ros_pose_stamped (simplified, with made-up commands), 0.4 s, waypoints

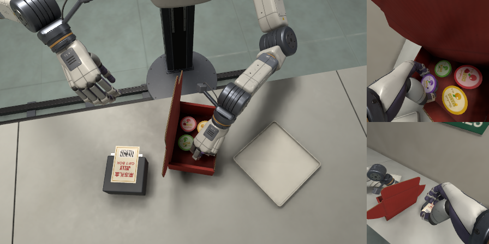R 521 -257 305, 6 39 -92, 98 17 14, 32, tips 15 23 124, 21 71 125, 4 70 125, -13 71 121, -27 73 109. L 642 -34 43, 5 4 -100, -61 79 0, 44, tips 15 -16 124, 24 -75 125, 6 -75 125, -10 -42 56, -22 -41 51. Base. Camera 873 -140 883, -36 6 -93, 18 98 -1
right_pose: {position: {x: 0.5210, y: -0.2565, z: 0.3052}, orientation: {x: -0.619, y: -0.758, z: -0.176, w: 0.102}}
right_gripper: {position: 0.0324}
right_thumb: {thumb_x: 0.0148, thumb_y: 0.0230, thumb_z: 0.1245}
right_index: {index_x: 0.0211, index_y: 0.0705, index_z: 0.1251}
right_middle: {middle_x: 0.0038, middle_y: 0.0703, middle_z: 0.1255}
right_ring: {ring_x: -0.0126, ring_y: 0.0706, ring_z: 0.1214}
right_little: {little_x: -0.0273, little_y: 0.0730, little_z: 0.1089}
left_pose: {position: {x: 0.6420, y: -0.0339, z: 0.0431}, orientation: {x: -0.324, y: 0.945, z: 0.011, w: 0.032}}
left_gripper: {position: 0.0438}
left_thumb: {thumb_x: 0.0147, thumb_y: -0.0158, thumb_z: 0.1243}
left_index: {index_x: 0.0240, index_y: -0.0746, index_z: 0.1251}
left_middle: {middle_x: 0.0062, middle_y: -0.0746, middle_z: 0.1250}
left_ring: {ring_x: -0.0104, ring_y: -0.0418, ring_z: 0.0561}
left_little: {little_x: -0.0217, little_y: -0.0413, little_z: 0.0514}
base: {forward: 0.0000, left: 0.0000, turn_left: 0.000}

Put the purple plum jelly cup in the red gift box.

right_pose: {position: {x: 0.5209, y: -0.2567, z: 0.3049}, orientation: {x: -0.619, y: -0.758, z: -0.176, w: 0.102}}
right_gripper: {position: 0.0329}
right_thumb: {thumb_x: 0.0148, thumb_y: 0.0231, thumb_z: 0.1245}
right_index: {index_x: 0.0219, index_y: 0.0708, index_z: 0.1259}
right_middle: {middle_x: 0.0039, middle_y: 0.0705, middle_z: 0.1257}
right_ring: {ring_x: -0.0125, ring_y: 0.0711, ring_z: 0.1211}
right_little: {little_x: -0.0273, little_y: 0.0731, little_z: 0.1089}
left_pose: {position: {x: 0.6420, y: -0.0337, z: 0.0241}, orientation: {x: -0.324, y: 0.945, z: 0.010, w: 0.032}}
left_gripper: {position: 0.0289}
left_thumb: {thumb_x: 0.0147, thumb_y: -0.0203, thumb_z: 0.1238}
left_index: {index_x: 0.0235, index_y: -0.0726, index_z: 0.1251}
left_middle: {middle_x: 0.0062, middle_y: -0.0726, middle_z: 0.1250}
left_ring: {ring_x: -0.0106, ring_y: -0.0420, ring_z: 0.0557}
left_little: {little_x: -0.0210, little_y: -0.0405, little_z: 0.0523}
